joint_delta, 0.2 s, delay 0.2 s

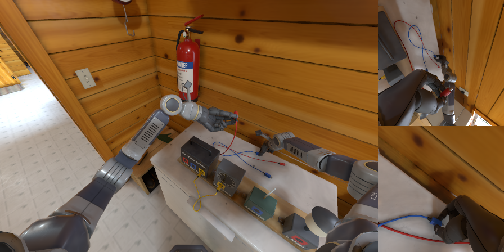R joints 51 77 -114 49 81 -38 45, 602 -443 18, -9 20 -98, 82 -54 -19, 0, tips 16 37 123, 17 59 125, 6 45 63, -10 43 56, -22 42 50. L joints 6 60 -43 82 81 -68 119, 500 -169 389, -20 -97 15, -40 22 89, 7, tips 14 -43 123, 23 -67 125, 6 -64 125, -10 -43 56, -22 -42 51. Torso joints 670. Base. Head 0 42. Camera 119 -2 688, 74 0 -67, 0 -100 0

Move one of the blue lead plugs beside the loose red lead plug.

R572499517524502540404499t502515494i502484494m500500500r500500500l500500500 L500500500500500500500493t502485494i499510497m500508497r500500500l500500500 B500500500 E500500
